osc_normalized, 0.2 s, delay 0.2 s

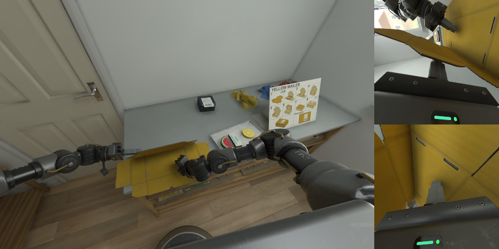R 476 -30 836, 56 41 -72, -53 -49 -69, 0. L 516 146 959, 3 -98 -22, 33 21 -92, 0. Base. Head -11 46. Camera 126 -15 1513, 68 -13 -72, -19 -98 0

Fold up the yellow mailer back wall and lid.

[0.000, 0.000, 0.000, 0.000, 0.000, 0.000, 1.00, 0.243, 0.093, -0.015, 0.162, 0.047, 0.036, 1.00, 0.000, 0.000, 0.000, 0.000, 0.000]
